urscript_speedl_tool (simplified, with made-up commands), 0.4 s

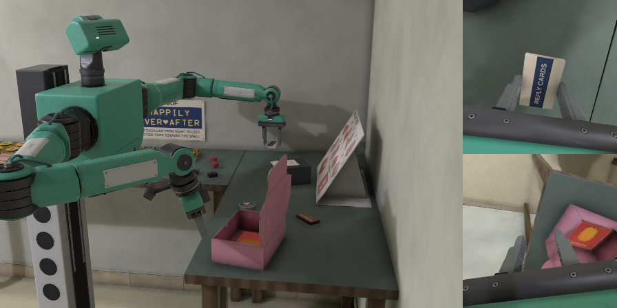R -79 568 1222, 28 95 15, -24 -8 97, 44. L 169 606 2185, 1 100 -1, -94 2 34, 53. Base. Camera 714, 0 29 96, 100 1 0

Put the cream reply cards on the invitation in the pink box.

right: speedl(in_tool([0.000, 0.000, 0.000, 0.00, 0.00, 0.00]), a=5)
right: rq_move(153)
left: speedl(in_tool([0.189, -0.036, 0.003, 0.00, 0.01, 0.37]), a=5)
left: rq_move(144)
set_base([0.000, 0.000, 0.000])
